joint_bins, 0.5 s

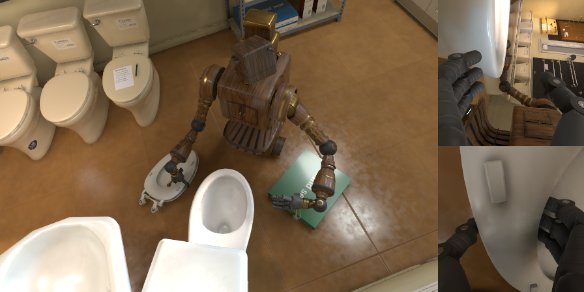R joints 17 13 74 20 -91 95, 550 -311 117, 1 14 -99, -15 -98 -14, 72, tips 0 -49 145, 23 46 147, 0 41 147, -23 38 146. L joints 5 50 83 135 -80 91, 520 343 433, 26 -96 -9, 2 -8 100, 75, tips 0 47 145, 23 -45 147, 0 -45 147, -23 -45 147. Torso joints 181. Camera 1054 462 2027, -39 -30 -87, -43 90 -12

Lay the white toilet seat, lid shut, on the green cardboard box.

126 157 150 202 113 137 116 128 127 129 128 127 128 128 128 128 128 127 128 128 128 128 128 128 128 152 128 128 128 128 128 128 128 128 128 128 128 128 128
